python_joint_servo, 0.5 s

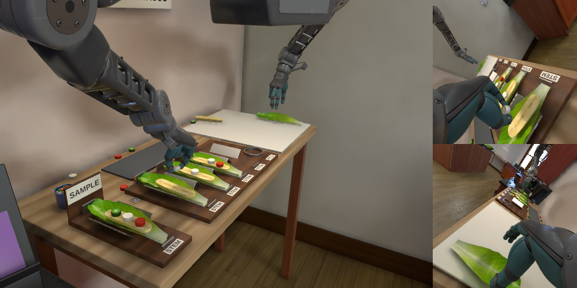R joints 18 82 -66 68 138 -68 -141, 265 -585 96, 1 1 -100, -14 99 0, 85, tips 15 -3 124, 24 97 126, 6 97 126, -10 40 66. L joints -38 71 -37 133 29 -18 -49, 145 180 96, 34 -4 -94, 12 99 0, 7, tips 15 -32 124, 15 -65 125, 6 -44 66, -10 -41 59. Torso joints 581. Base. Camera -430 745 479, 57 -73 -37, -78 -62 2
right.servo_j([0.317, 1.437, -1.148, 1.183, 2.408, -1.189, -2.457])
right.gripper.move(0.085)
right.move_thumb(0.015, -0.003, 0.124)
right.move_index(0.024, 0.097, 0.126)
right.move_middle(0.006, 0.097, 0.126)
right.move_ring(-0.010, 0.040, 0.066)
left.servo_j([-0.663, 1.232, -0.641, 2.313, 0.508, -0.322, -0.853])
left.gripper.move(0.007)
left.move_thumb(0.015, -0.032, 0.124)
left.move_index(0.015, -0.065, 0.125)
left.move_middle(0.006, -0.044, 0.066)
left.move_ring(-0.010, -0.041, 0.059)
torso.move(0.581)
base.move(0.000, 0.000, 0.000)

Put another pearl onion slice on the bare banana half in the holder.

right.move_middle(0.006, 0.098, 0.125)
left.servo_j([-0.626, 1.220, -0.683, 2.269, 0.534, -0.297, -0.884])
left.gripper.move(0.000)
left.move_thumb(0.015, -0.037, 0.123)
left.move_index(0.016, -0.060, 0.124)
